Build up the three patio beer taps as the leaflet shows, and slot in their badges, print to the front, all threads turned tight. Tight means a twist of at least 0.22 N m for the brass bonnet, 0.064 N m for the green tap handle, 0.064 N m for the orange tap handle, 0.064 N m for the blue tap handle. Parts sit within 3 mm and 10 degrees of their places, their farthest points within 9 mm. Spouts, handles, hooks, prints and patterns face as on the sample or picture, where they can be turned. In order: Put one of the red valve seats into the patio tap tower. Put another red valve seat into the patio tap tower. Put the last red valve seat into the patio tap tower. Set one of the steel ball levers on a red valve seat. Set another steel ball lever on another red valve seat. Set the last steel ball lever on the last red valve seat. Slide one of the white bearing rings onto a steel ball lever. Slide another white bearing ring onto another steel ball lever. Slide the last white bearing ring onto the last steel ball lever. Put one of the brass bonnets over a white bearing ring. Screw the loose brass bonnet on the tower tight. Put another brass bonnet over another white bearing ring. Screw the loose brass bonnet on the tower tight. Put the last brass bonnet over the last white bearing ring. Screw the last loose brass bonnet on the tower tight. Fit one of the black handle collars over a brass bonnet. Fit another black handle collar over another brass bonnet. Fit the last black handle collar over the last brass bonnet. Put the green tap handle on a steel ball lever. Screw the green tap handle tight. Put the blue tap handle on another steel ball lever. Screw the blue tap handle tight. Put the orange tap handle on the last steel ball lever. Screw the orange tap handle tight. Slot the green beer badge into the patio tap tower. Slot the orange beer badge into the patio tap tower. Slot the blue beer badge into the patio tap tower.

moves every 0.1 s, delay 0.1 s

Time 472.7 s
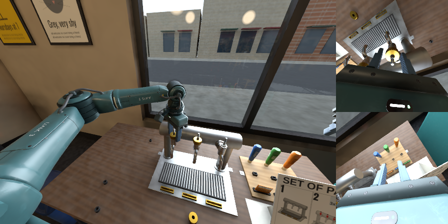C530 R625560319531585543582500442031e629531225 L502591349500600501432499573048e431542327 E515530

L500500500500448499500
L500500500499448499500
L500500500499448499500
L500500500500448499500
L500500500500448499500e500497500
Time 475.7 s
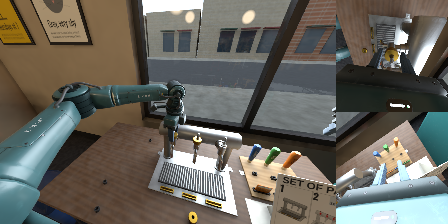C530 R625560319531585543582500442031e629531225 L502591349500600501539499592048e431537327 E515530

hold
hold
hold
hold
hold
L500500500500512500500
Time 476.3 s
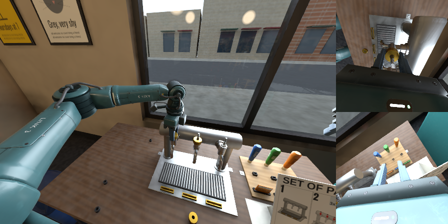C530 R625560319531585543582500442031e629531225 L502591349500600501539500592035e431537327 E515530

L500500500500533500500
L500500500500547500500
L500500500500551501500
L500500500501552501500
L500500500501552501500
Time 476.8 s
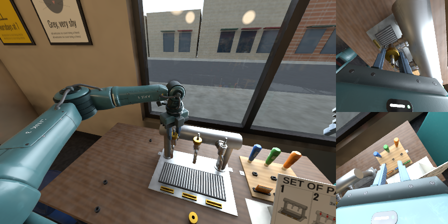C530 R625560319531585543582500442031e629531225 L502591349500600501593500537035e430538327 E515530

L500500500500552501500
L500500500500553501500
L500500500500553501500
L500500500501552501500e501497500
L500500500501552501500
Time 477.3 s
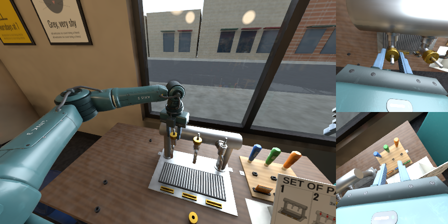C530 R625560319531585543582500442031e629531225 L502591349501600500583500444035e430539327 E515530

L500500500501552501500
L500500500501552501500
L500500500501552502500
L500500500501553502500
L500500500501553501500
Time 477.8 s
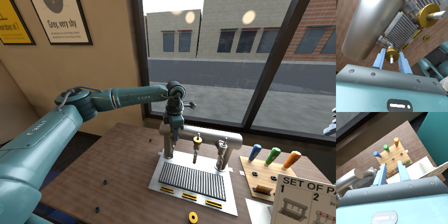C530 R625560319531585543582500442031e629531225 L502591349500600500500500400035e431540327 E515530

L500500500501552500500
L500500500501552501500
L500500500501552501500
L500500500501553500500
L500500500501553500500
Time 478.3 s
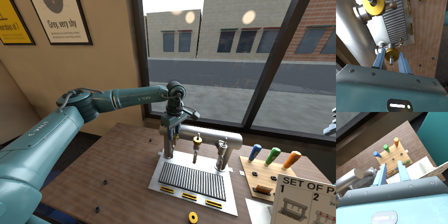C530 R625560319531585543582500442031e629531225 L502591349500600500417500444035e431541327 E515530

L500500500501552501500
L500500500501552501500
L500500500500552501500
L500500500500552501500
L500500500500552501500
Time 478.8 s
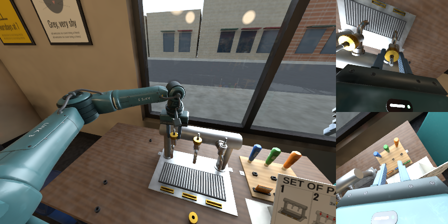C530 R625560319531585543582500442031e629531225 L502591349501600501407500536035e430542327 E515530

L500500500500553501500
L500500500501553502500e501497500
L500500500501541501500
L500500500501520501500
hold
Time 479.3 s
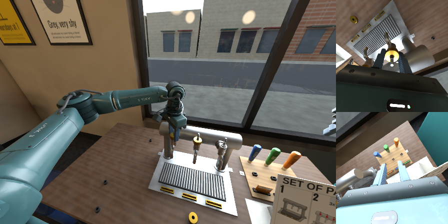C530 R625560319531585543582500442031e629531225 L502592349500600500458500591035e430542327 E515530

hold
L500500500500500500513
hold
hold
hold
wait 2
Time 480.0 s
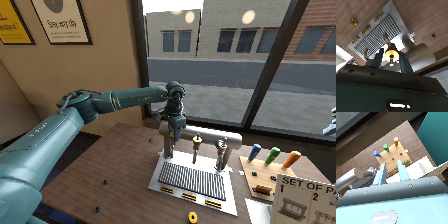C530 R625560319531585543582500442031e629531225 L502592349500600500458500591048e430542327 E515530

L500500500501496500500
L500500500500478500500
L500500501500459500500
L500500500500450499500
L500500500500448499500
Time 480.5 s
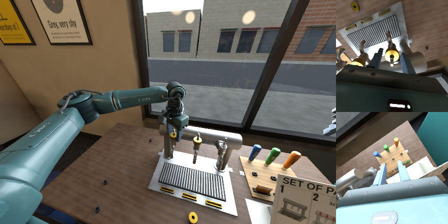C530 R625560319531585543582500442031e629531225 L502592349500600501419499559048e430542327 E515530

L500500500499448499500
L500500500499448499500
L500500500500448499500e501495500
L500500500500448499500
L500500500500447499500
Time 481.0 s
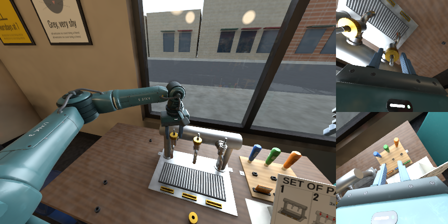C530 R625560319531585543582500442031e629531225 L502591349500600501406500467048e430541327 E515530

L500500500499447499500
L500500500499448499500
L500500500500448499500
L500501500500448499500
L500500500500448499500
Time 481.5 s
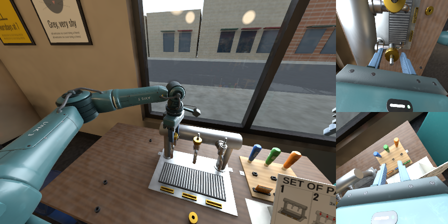C530 R625560319531585543582500442031e629531225 L502592349500600501475501403048e430541327 E515530

L500500500500448500500e502495500
L500500500500448500500
L500500500500448499500
L500500500500448499500
L500500500499448499500
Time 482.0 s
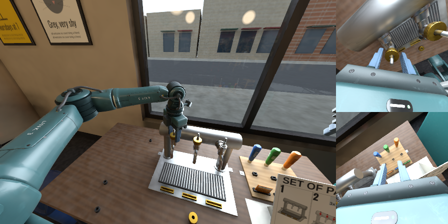C530 R625560319531585543582500442031e629531225 L502592349500600501565501424048e431540327 E515530

L500500500499448499500
L500500500500447499500
L500500500500447499500
L500500500500448499500e501495500
L500500500500448499500
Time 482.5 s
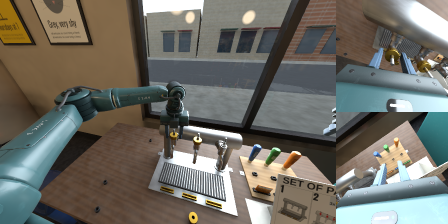C530 R625560319531585543582500442031e629531225 L502592349500600501599500512048e430539327 E515530

L500500500500448499500
L499500500499448500500
L500500500499448499500
L500500500500451499500
L500500500500469500500
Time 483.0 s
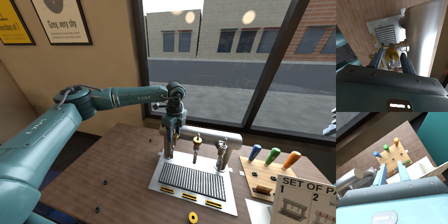C530 R625560319531585543582500442031e629531225 L502592349500600501548499588048e430538327 E515530

hold
hold
L500500500500500500500
hold
L500500500500500500477
hold
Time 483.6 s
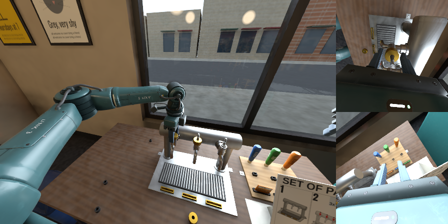C530 R625560319531585543582500442031e629531225 L502592349500600501539499592042e431538327 E515530

hold
hold
L500500500500504500500
L500500500500522500500
L500500500500541500500
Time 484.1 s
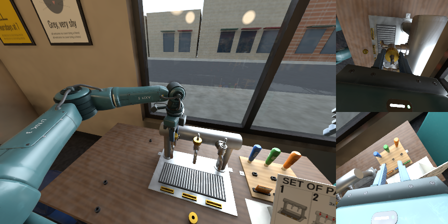C530 R625560319531585543582500442031e629531225 L502592349500600500551500586035e430538327 E515530

L500500500500550501500
L500500500501552501500e501499500
L500500500501552501500
L500500500500552501500
L500500500500552501500
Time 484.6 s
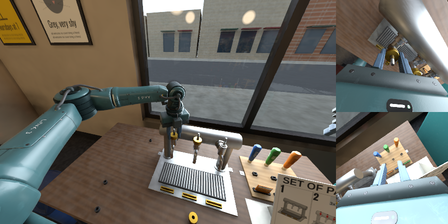C530 R625560319531585543582500442031e629531225 L502592349500600500600500508035e430539327 E515530

L500500500501553501500
L500500500501553501500
L500500500501552502500
L500500500501552502500
L500500500501552502500
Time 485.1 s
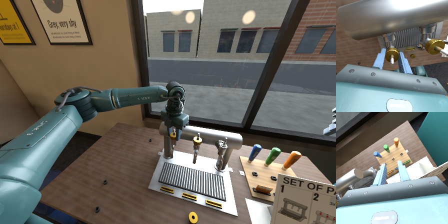C530 R625560319531585543582500442031e629531225 L502592349501600500563500422035e430540327 E515530

L500500500501552501500
L500500500501553501500
L500500500501553501500
L500500500501552501500
L500500500501552501500
